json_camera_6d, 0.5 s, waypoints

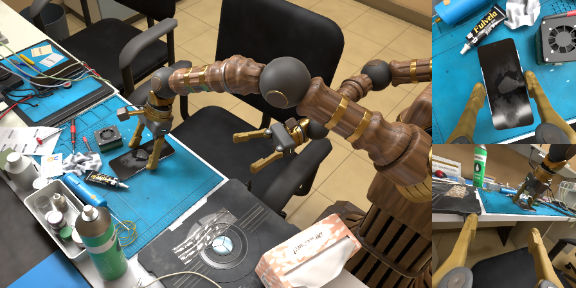R 79 22 1005, -93 32 -20, -37 -70 61, 94. L -187 24 992, -35 79 50, -60 -60 52, 75. Camera 783, 2 -66 -75
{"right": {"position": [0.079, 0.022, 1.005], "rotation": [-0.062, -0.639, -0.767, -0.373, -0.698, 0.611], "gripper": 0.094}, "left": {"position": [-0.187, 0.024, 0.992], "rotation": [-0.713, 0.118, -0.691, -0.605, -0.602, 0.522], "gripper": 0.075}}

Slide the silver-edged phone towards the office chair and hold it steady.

{"right": {"position": [0.061, 0.020, 1.005], "rotation": [-0.063, -0.632, -0.772, -0.382, -0.700, 0.604], "gripper": 0.094}, "left": {"position": [-0.090, 0.036, 0.979], "rotation": [-0.813, -0.005, -0.582, -0.422, -0.683, 0.596], "gripper": 0.073}}
